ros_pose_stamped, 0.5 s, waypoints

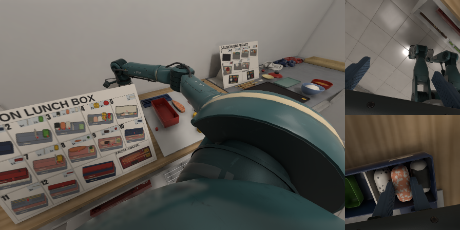R 593 -349 49, 1 1 -100, 89 -45 0, 27. L 273 330 223, 0 0 -100, 0 -100 0, 110. Base. Head -53 42. Camera 80 -67 445, 45 -59 -67, -80 -60 0
right_pose: {position: {x: 0.5932, y: -0.3486, z: 0.0486}, orientation: {x: -0.852, y: -0.524, z: -0.007, w: 0.004}}
right_gripper: {position: 0.0275}
left_pose: {position: {x: 0.2727, y: 0.3304, z: 0.2233}, orientation: {x: 1.000, y: 0.000, z: 0.000, w: 0.000}}
left_gripper: {position: 0.1100}
base: {forward: 0.0000, left: 0.0000, turn_left: 0.000}
head: {pan: -0.927, tilt: 0.733}

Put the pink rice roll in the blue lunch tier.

right_pose: {position: {x: 0.5931, y: -0.3489, z: 0.0454}, orientation: {x: -0.852, y: -0.523, z: -0.004, w: 0.003}}
right_gripper: {position: 0.0305}
left_pose: {position: {x: 0.2726, y: 0.3304, z: 0.2233}, orientation: {x: 1.000, y: 0.000, z: 0.000, w: 0.000}}
